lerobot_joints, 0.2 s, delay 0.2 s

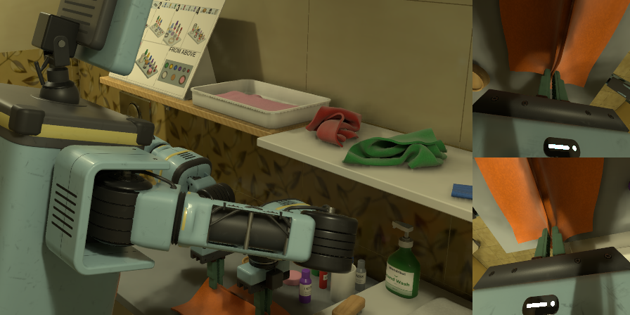R joints 93 39 -103 109 73 -73 -17, 410 -164 56, 0 1 -100, 100 1 0, 7. L joints 94 13 -104 94 77 -74 -5, 411 6 55, 0 -1 -100, -100 0 0, 6. Torso joints 484. Base. Camera -441 -1121 832, 60 74 -31, 78 -63 0
{"right_j1.pos": 92.8, "right_j2.pos": 38.9, "right_j3.pos": -103.3, "right_j4.pos": 109.1, "right_j5.pos": 73.2, "right_j6.pos": -73.0, "right_j7.pos": -16.5, "right_grip.pos": 6, "left_j1.pos": 93.9, "left_j2.pos": 12.9, "left_j3.pos": -104.5, "left_j4.pos": 94.1, "left_j5.pos": 77.3, "left_j6.pos": -73.7, "left_j7.pos": -5.4, "left_grip.pos": 6, "t1.pos": 484.4, "forward.pos": 0.0, "left.pos": 0.0, "turn_left.pos": 0.0}

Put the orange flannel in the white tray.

{"right_j1.pos": 97.8, "right_j2.pos": 40.8, "right_j3.pos": -100.2, "right_j4.pos": 113.9, "right_j5.pos": 78.4, "right_j6.pos": -78.4, "right_j7.pos": -15.7, "right_grip.pos": 5, "left_j1.pos": 99.4, "left_j2.pos": 14.2, "left_j3.pos": -101.8, "left_j4.pos": 99.1, "left_j5.pos": 82.2, "left_j6.pos": -77.6, "left_j7.pos": -3.5, "left_grip.pos": 5, "t1.pos": 484.2, "forward.pos": 0.0, "left.pos": 0.0, "turn_left.pos": 0.0}
